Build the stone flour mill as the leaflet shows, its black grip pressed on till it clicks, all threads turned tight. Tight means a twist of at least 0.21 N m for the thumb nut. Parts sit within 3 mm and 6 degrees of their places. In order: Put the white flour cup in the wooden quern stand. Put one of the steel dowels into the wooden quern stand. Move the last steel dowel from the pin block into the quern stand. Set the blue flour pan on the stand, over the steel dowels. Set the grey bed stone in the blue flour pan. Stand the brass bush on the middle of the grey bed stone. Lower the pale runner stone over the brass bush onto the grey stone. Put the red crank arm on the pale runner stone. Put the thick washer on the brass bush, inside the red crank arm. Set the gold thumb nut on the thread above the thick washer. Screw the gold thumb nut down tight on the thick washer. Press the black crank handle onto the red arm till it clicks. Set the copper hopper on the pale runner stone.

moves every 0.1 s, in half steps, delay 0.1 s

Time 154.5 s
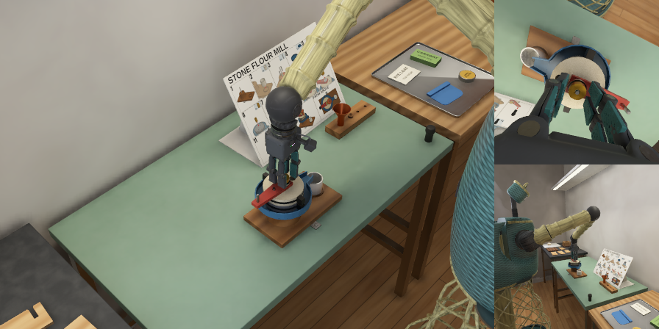C543 R513779537500600500460500408038e587662610

R499500499500482500500
R501500499500556500500
R501500499500590500500
R500500497500596500500e494470480
R500500500500598500500
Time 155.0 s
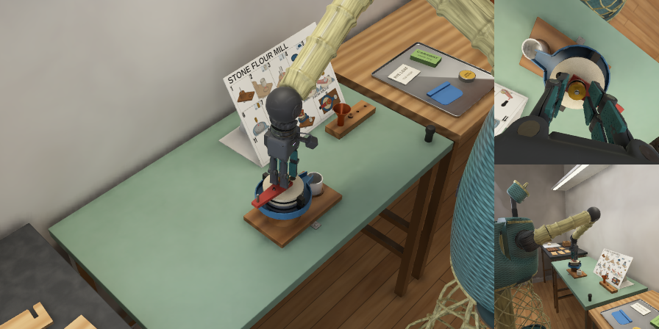C543 R513779537500600499434500424027e586658608

R500498500500598500500
R500498500501596499500
R500500500501596499500
R500500500501598501500
R500500500503596500500
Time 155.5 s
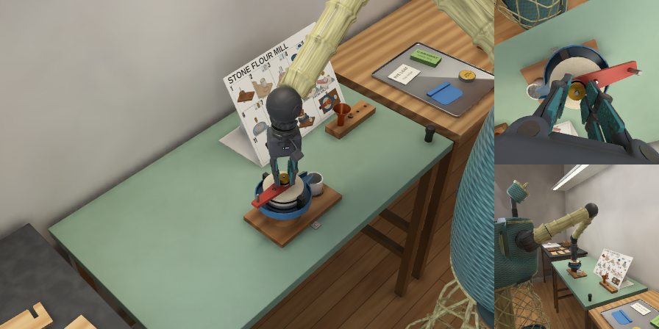C543 R513779537500600499400500507026e585651603

R499500501503596500500
R499500501500596500500
R499500501500598500500e490462464
R499500501503594500500
R499500501503580500500
